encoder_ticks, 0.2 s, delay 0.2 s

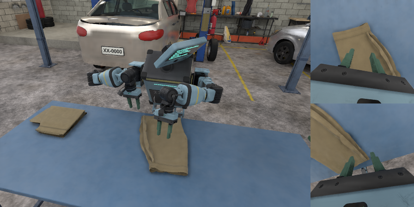R joints 133 43 -75 116 -72 97 91, 437 -146 957, -1 15 -99, -24 -96 -14, 48. L joints 136 16 -85 69 83 -90 30, 669 86 967, 31 -1 -95, -36 -93 -11, 48. Torso joints 292. Base. Camera 1403 201 1588, -84 -19 -51, -23 97 2
3559,2533,1194,3373,1226,3155,3080,48,3598,2228,1083,2828,2997,1019,2395,48,292,0,0,2048

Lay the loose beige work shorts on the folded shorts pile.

3597,2479,1169,3284,1222,3195,3177,53,3629,2303,1080,2930,3069,960,2279,52,289,0,0,2048
